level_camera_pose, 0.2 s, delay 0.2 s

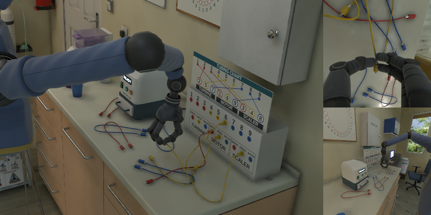R 56 927 1587, -15 99 -7, -87 -16 -46, 0, tips 0 -14 158, 15 5 160, -15 12 160. Base. Camera 1909, 2 44 90, 100 -5 0
R514732647485599493413484454000t500500500i500500500m500500500 B500500500

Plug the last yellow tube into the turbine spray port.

R516717661489599503401489506000t500506497i500494498m500494498
